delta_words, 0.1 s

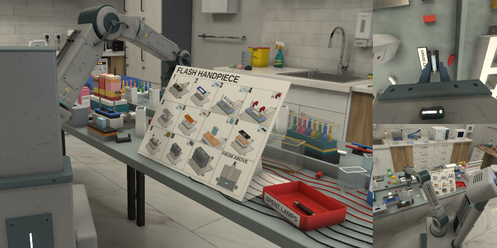R -29 334 1340, -1 100 0, 76 1 65, 21. Base. Camera 384, 1 25 97, 100 -2 0

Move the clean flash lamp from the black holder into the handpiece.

R down 3 near 1 B500500500
